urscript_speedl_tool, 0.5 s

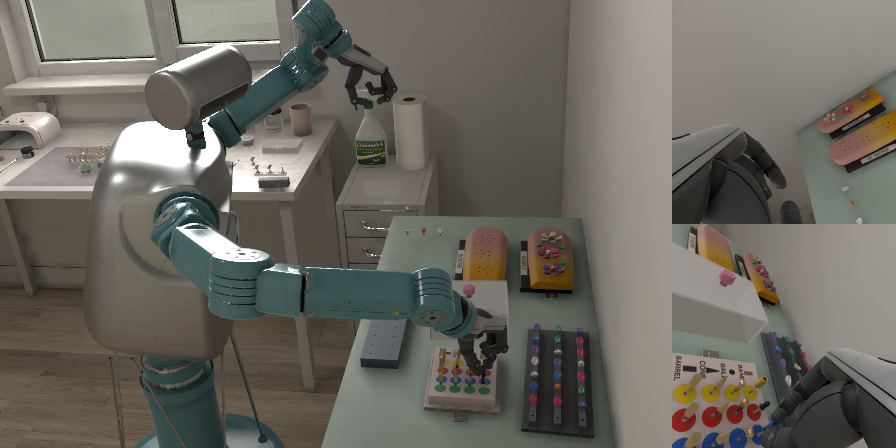R 171 817 1055, 5 100 3, 84 -6 55, 1, tips 15 35 125, 16 57 126, 6 44 71. L 29 543 1617, 0 100 0, -100 0 -9, 7, tips 18 -31 106, 18 -63 108, 7 -43 74. Base. Camera 879, -4 45 89, 100 9 0

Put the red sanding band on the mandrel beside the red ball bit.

speedl(in_tool([0.000, 0.001, -0.010, 0.00, 0.00, 0.00]), a=5) # right
rq_move(240) # right
set_thumb([0.000, -0.003, 0.000]) # right
set_index([-0.002, 0.005, 0.000]) # right
set_middle([0.000, 0.000, 0.003]) # right
speedl(in_tool([0.000, 0.000, 0.000, 0.00, 0.00, 0.00]), a=5) # left
rq_move(235) # left
set_thumb([0.000, 0.000, 0.000]) # left
set_index([0.000, 0.000, 0.000]) # left
set_middle([0.000, 0.000, 0.000]) # left
set_base([0.000, 0.000, 0.000])
